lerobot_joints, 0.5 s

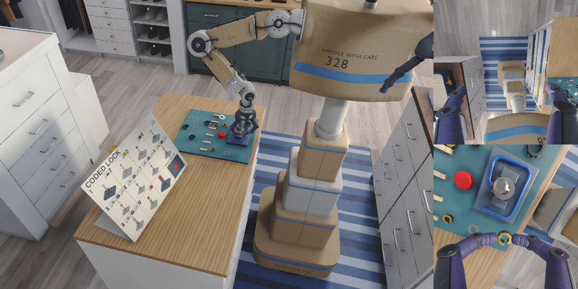R joints 23 77 -95 130 -28 -49 4, 76 -370 93, 0 0 -100, -34 94 0, 19, tips 0 -20 130, 0 15 131. L joints 155 -14 -146 65 -43 85 -97, 396 82 616, 1 0 -100, 0 -100 0, 126, tips 0 75 146, 0 -74 147. Torso joints 737. Base. Camera 1119 -257 1062, -69 -16 -70, -22 98 -1
{"right_j1.pos": 23.3, "right_j2.pos": 77.2, "right_j3.pos": -95.3, "right_j4.pos": 130.5, "right_j5.pos": -28.2, "right_j6.pos": -49.5, "right_j7.pos": 3.8, "right_grip.pos": 15, "right_thumb_x.pos": 0.0, "right_thumb_y.pos": -19.8, "right_thumb_z.pos": 130.4, "right_index_x.pos": 0.0, "right_index_y.pos": 15.5, "right_index_z.pos": 130.6, "left_j1.pos": 155.3, "left_j2.pos": -13.9, "left_j3.pos": -145.9, "left_j4.pos": 65.0, "left_j5.pos": -43.0, "left_j6.pos": 84.9, "left_j7.pos": -96.7, "left_grip.pos": 100, "left_thumb_x.pos": 0.0, "left_thumb_y.pos": 74.5, "left_thumb_z.pos": 146.0, "left_index_x.pos": 0.0, "left_index_y.pos": -74.1, "left_index_z.pos": 146.5, "t1.pos": 736.6, "forward.pos": 0.0, "left.pos": 0.0, "turn_left.pos": 0.0}

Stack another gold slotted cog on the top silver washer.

{"right_j1.pos": 13.8, "right_j2.pos": 92.6, "right_j3.pos": -102.5, "right_j4.pos": 140.9, "right_j5.pos": -1.9, "right_j6.pos": -48.6, "right_j7.pos": -59.9, "right_grip.pos": 12, "right_thumb_x.pos": 0.0, "right_thumb_y.pos": -18.5, "right_thumb_z.pos": 129.9, "right_index_x.pos": 0.0, "right_index_y.pos": 13.6, "right_index_z.pos": 129.6, "left_j1.pos": 155.1, "left_j2.pos": -13.9, "left_j3.pos": -146.1, "left_j4.pos": 64.8, "left_j5.pos": -42.9, "left_j6.pos": 84.9, "left_j7.pos": -96.7, "left_grip.pos": 100, "left_thumb_x.pos": 0.0, "left_thumb_y.pos": 74.5, "left_thumb_z.pos": 146.0, "left_index_x.pos": 0.0, "left_index_y.pos": -74.1, "left_index_z.pos": 146.5, "t1.pos": 736.6, "forward.pos": 0.0, "left.pos": 0.0, "turn_left.pos": 0.0}
